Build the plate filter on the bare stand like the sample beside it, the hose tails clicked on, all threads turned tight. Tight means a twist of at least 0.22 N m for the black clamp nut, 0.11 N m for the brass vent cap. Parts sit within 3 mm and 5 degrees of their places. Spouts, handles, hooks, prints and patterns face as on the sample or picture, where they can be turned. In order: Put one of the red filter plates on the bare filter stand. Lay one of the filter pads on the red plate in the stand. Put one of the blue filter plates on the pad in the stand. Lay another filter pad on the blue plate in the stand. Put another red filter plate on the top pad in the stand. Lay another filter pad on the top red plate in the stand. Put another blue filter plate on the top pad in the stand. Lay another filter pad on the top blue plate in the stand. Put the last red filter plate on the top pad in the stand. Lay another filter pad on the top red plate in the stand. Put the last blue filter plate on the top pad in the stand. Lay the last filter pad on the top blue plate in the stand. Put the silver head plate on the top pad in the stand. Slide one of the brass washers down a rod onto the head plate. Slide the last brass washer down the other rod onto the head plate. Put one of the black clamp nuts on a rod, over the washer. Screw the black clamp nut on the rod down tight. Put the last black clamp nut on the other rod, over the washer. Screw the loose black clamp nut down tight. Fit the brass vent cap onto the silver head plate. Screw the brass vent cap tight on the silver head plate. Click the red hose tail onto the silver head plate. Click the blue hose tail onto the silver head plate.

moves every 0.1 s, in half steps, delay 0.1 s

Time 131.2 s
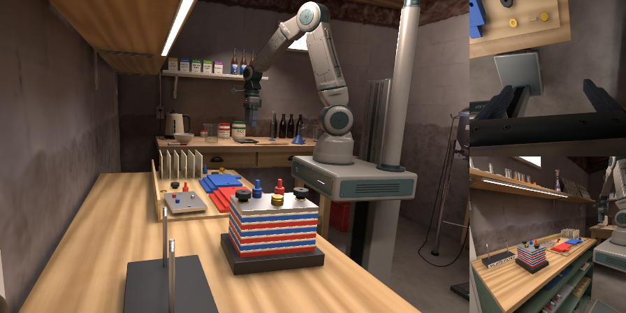C510 R520523594500600499479501598110e569419539

hold
B497500502
B489500508
B476500517
B464499526
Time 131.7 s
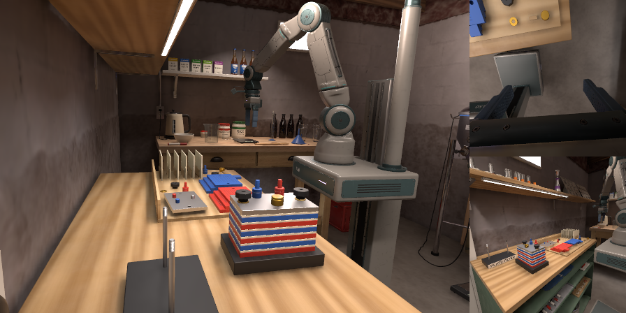C510 R522524593501600499477501597110e573419539

B453499533
B445498539
R500500500 B438498543
B434497547
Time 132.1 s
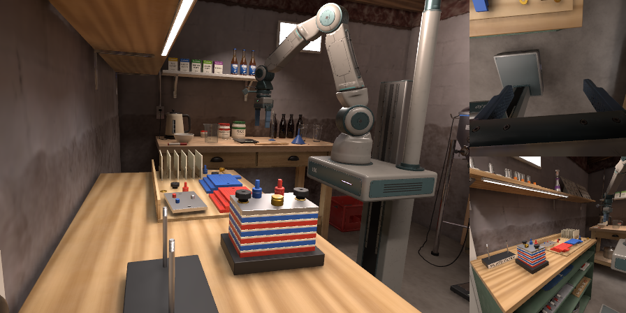C510 R535523589501600499469501595110e588419540

B431497548
R500500500 B430497548
B432497546
B436497544
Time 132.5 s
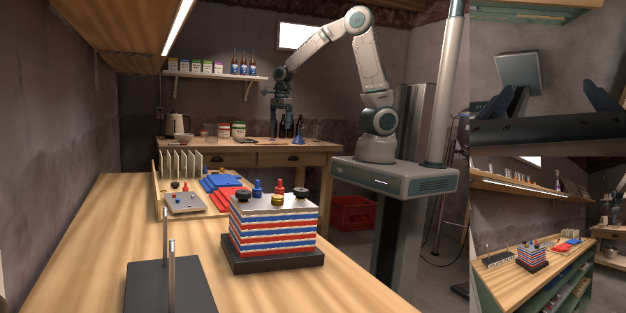C510 R556523586500600500456501590110e614419544

B442497540
B450498533
B460499525
B471499518
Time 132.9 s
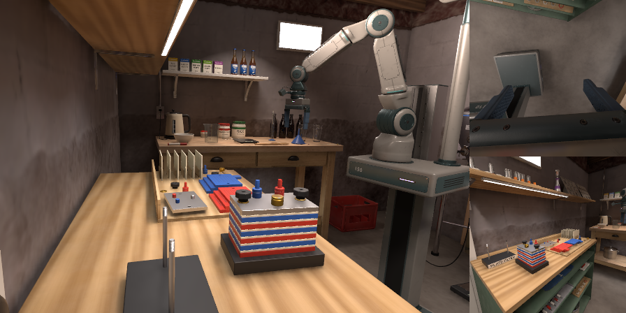C510 R572523586500600499446501584110e636419551

B483499512
R498500499 B495499506
B505499508
B512500520
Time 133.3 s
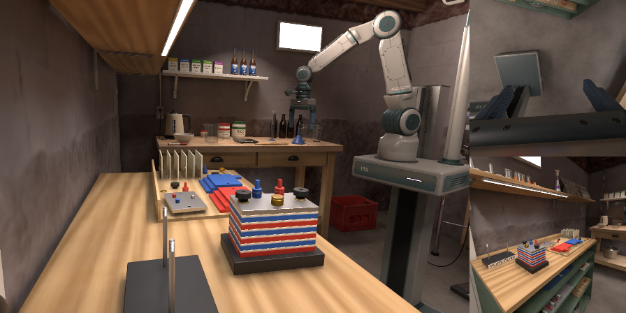C510 R577523586500600499444501583110e644418554

B518500536
B523501550
B528501559
B533502569
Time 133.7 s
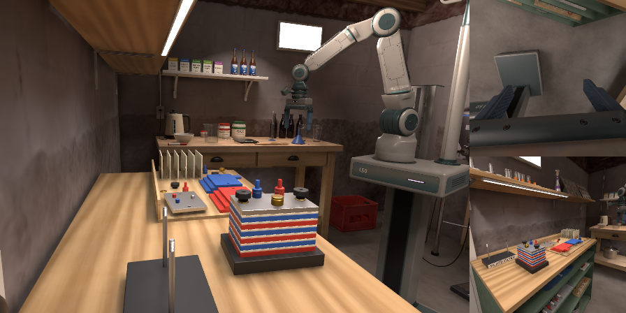C510 R569523571501600499436501577110e639418547

R500500497 B537502575
B540503582
B541503585
B542504587
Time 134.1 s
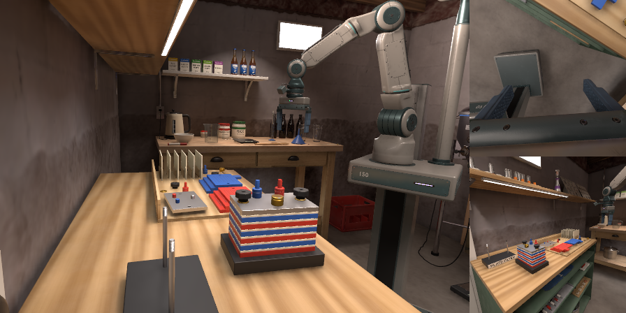C510 R558523537501600500421501562110e632418530

B542504585
B541504581
B539503575
B535503568
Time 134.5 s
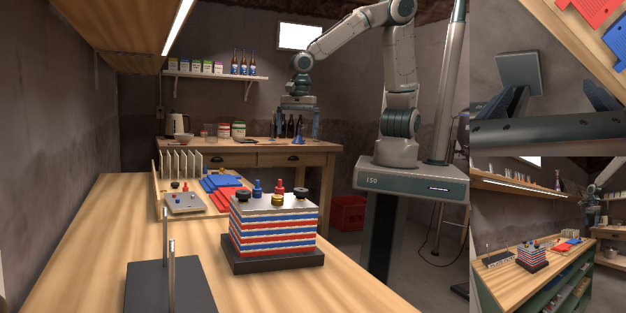C510 R555523493501600500408501539110e629418502

B531502560
B525502550
B520502537
R499500503 B514501525
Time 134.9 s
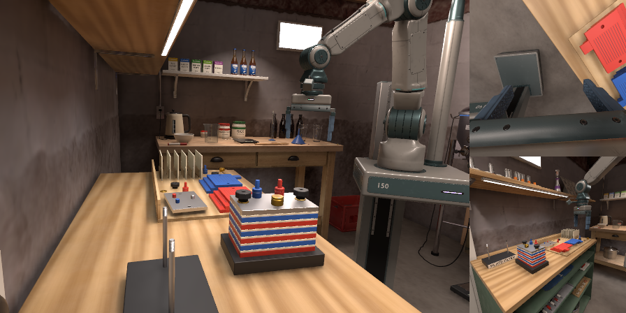C510 R558523469501600500403501526110e629418490

B507501512
R499500502 B503501500
B503501491
B507501480
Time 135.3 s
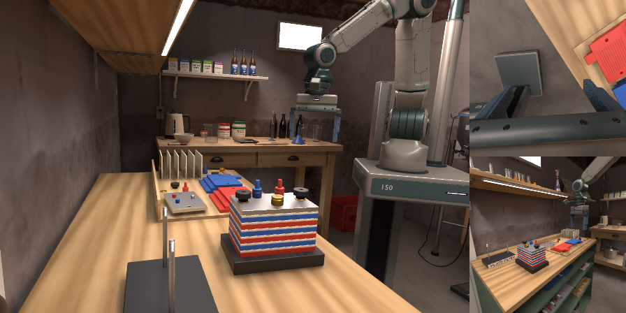C510 R559523464501600500403501523110e630419485

B512501469
R498500501 B516500459
B520500450
B523500441
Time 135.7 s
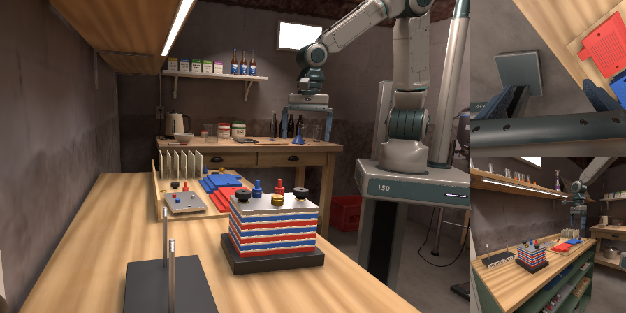C510 R553523467501600500405501531110e626419483

B526499433
R500500500 B529499424
R499500503 B531498417
B533498413
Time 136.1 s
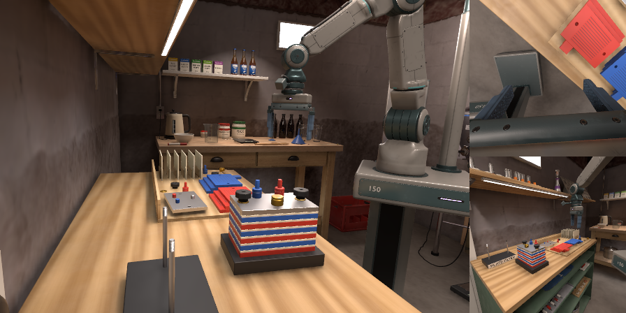C510 R542523475501600500412501547110e617419478

B534497409
B535497408
B536497406
B536496408
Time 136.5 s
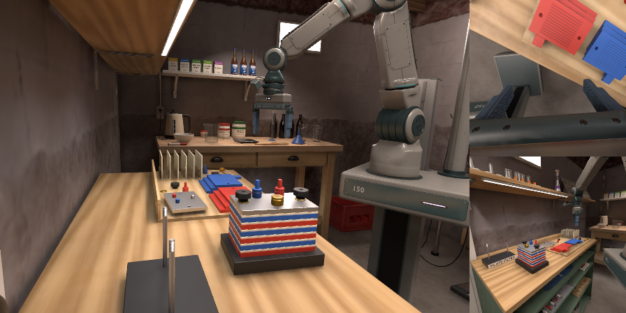C510 R530523490501600500426501567110e604419475

B536496409
B534496412
B533497418
B531497424
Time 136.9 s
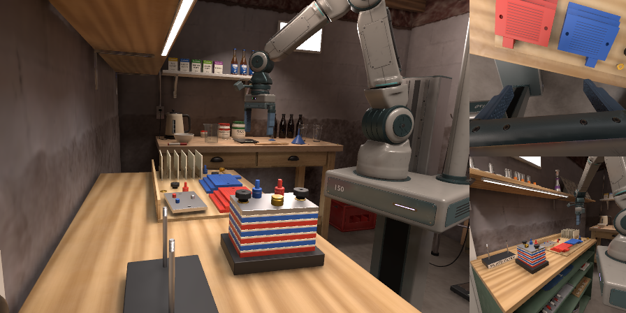C510 R522523508501600500445501583110e590419474

B529497431
B526497437
B523498446
B519498455
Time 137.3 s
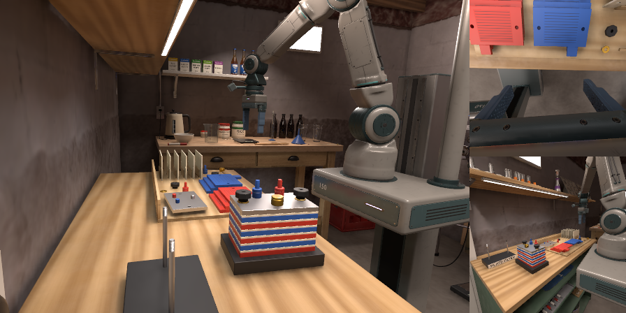C510 R518523523500600499462501593110e578419477

R501500498 B515498464
B512498472
B508499483
R499500498 B504499492
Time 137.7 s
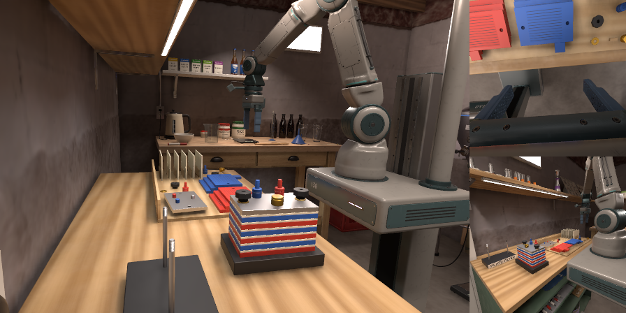C510 R517523531500600499472501596110e571418479

hold
hold
hold
hold
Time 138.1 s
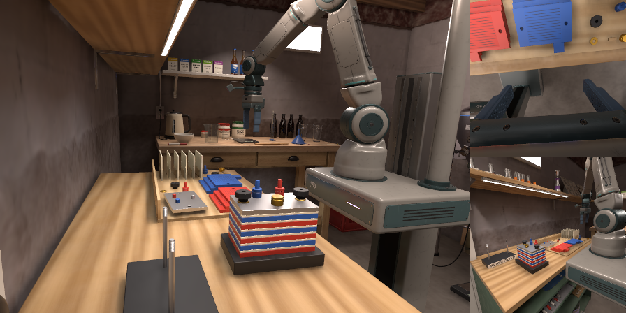C510 R517523531500600499472501596110e570419480

R496494491500496500500 B500500500
R489486479500492500500
R478484455500482500500
R468486430500472500500
R462490404500466500500
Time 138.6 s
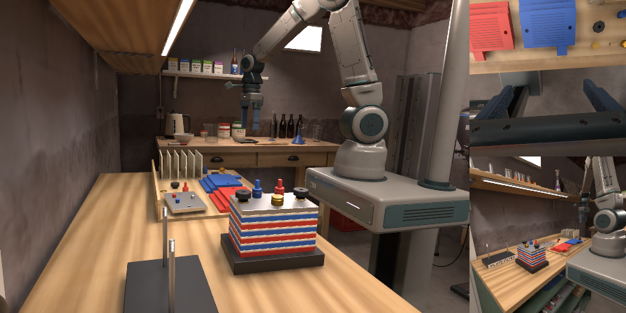C510 R515521526500600499466501594110e572418478

R458496386500462500500
R461502377500462500500
R463508375500462500500
R466512374500464500500
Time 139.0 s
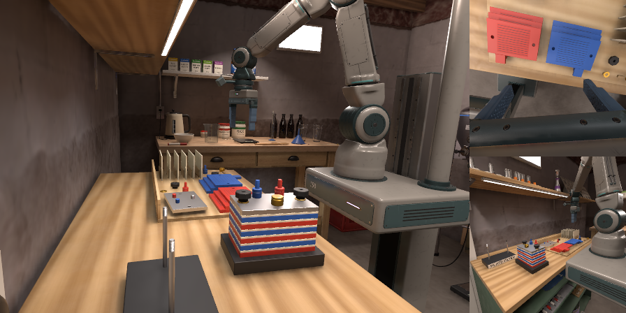C510 R507520505501600500443500582110e575417474

R468514374498466500500
R472516373498468500500
R474518374498468501500
R476518372500470502500
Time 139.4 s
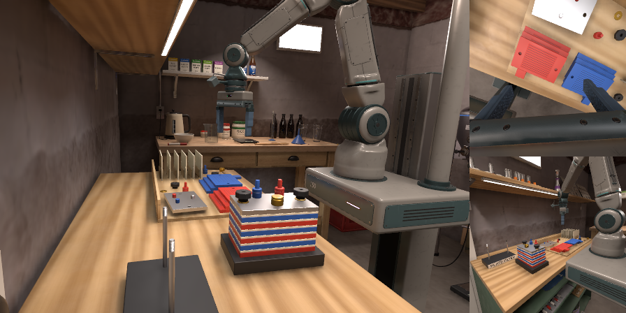C510 R500523479501600500425501566110e573417469

R476520372500470500500
R478520373500472500500
R478522373498472500500
R480522373498472501500
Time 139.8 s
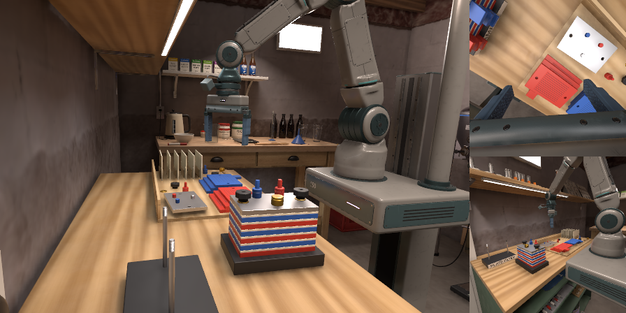C510 R496527453501600501413500549110e568420462

R480522373498472501500
R480522373500472500500
R480520373500474500500e464532439
R480520373500474500500
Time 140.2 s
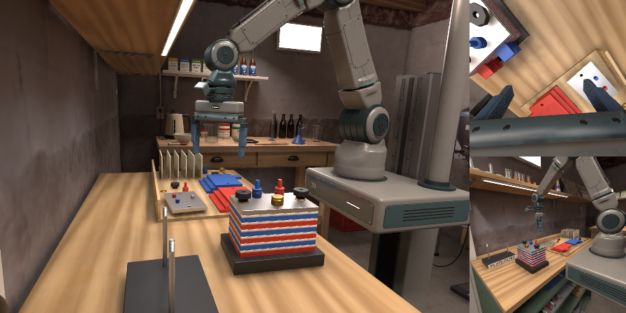C510 R492531427500600500405500530110e560424453

R480520373498474501500
R480518373498472501500
R478518373498472500500
R476516372500472500500
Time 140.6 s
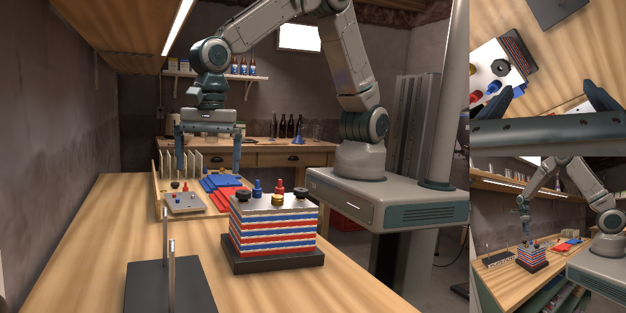C510 R488535401500600500401500511110e552432440

R476516372500472502500
R474512374500470502500
R473510378498470501500
R472508390498472500500
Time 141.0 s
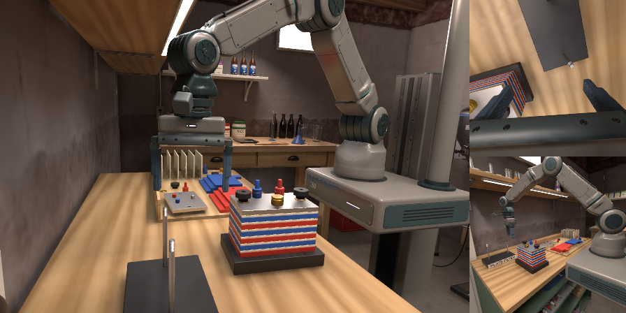C510 R482539372500600501401500488110e542450423

R476506407500476500500
R482504434500482502500
R487504460498490501500
R492502484498496501500
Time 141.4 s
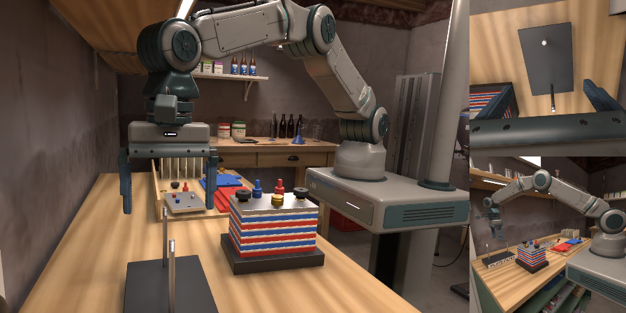C510 R478540355500600501404501474110e538462416

hold
hold
hold
hold
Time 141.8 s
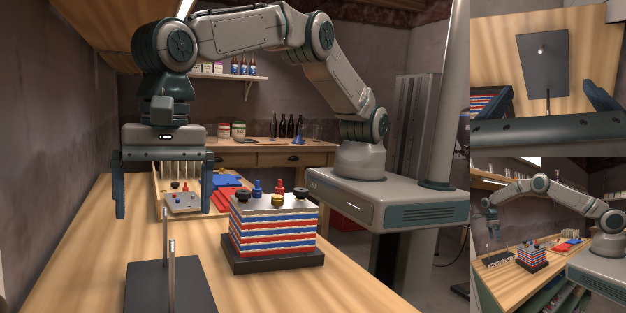C510 R477540353500600500404500472110e537464415

R499498512
R497496528
R496496559
R497502586
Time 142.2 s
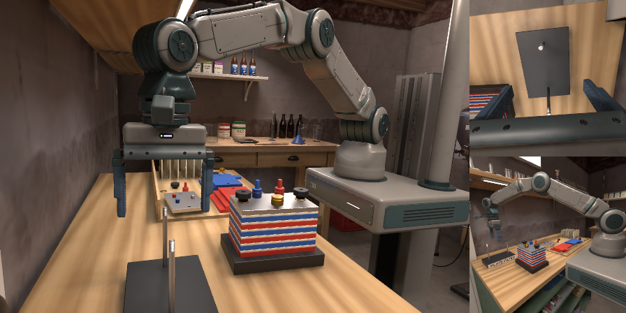C510 R477540355500600500404500472110e537462416

R499508609e513434555
R504512623
R507514628
R513514629
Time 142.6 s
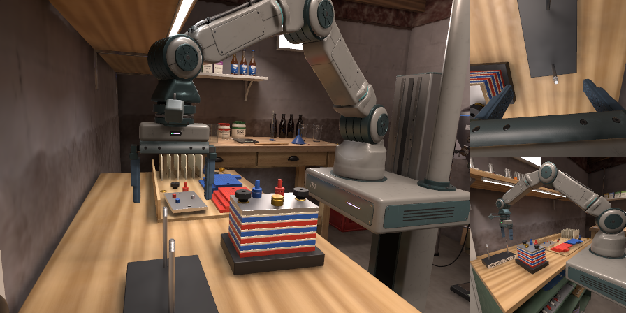C510 R477542379500600499404500472110e540446431

R517516628
R522516625
R525518624
R529518625
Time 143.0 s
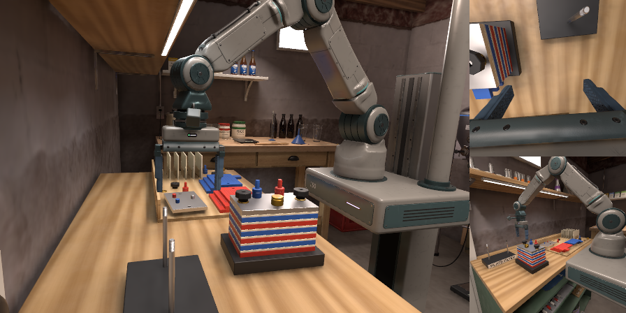C510 R481545405500600499404499472110e544436444

R533518624
R537518623
R540518621
R542518622
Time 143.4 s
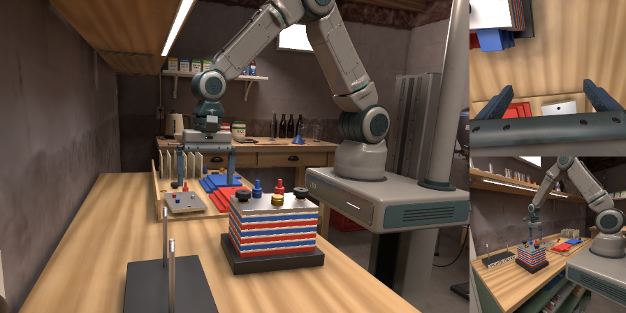C510 R486549427500600499404499472110e547431453

R544518620
R547520619502500499500e518482542
R549520617e519486540
R552520614e516488543
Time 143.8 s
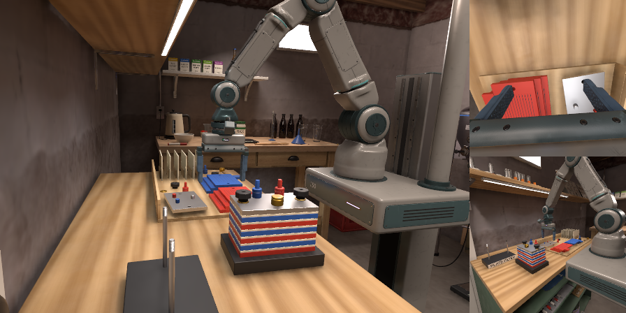C510 R495553452500600499404500472110e551427464

R550520605
R544518589
R532516562
R519512538
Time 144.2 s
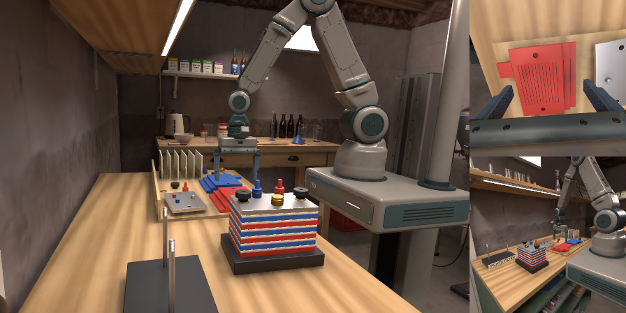C510 R505557473500600500404500472110e553425472

R508508516
hold
hold
hold
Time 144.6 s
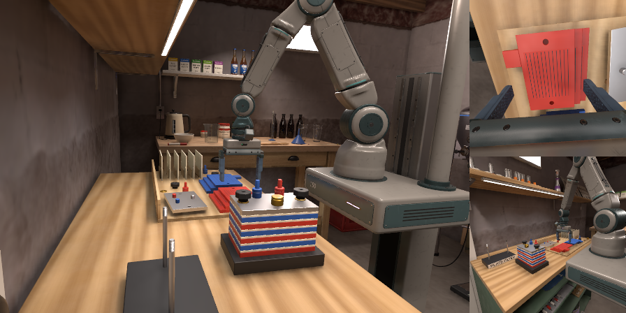C510 R508559478500600500404500472110e553425475

R500510500500498500500
R499524498
R499536498
R497540497
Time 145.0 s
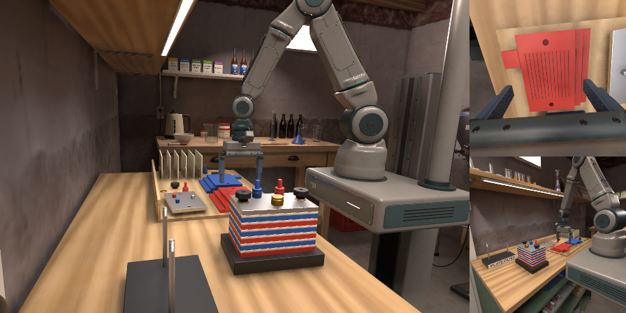C510 R508561478500600500404500471110e551426475

R498538500
R498532500
R500526500
R502522500
